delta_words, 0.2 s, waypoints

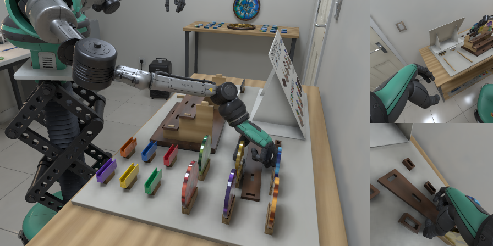R 196 487 681, -6 98 -20, 97 1 -25, 33, tips 15 14 109, 15 80 110, 6 44 74, -10 40 66, -21 39 60. L -59 186 1615, -15 92 -35, -92 0 40, 40, tips 15 -19 125, 23 -74 125, 6 -74 125, -10 -40 66, -22 -39 59. Base. Camera 501, 0 46 89, 100 -1 0

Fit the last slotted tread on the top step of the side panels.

R left 1 down 4 near 3 tipaway 1 open 1t500500500i500500500m500500500r500499500l500500500 L left 1 tipaway 0 open 1t500500500r500500500l500500500 B500500500
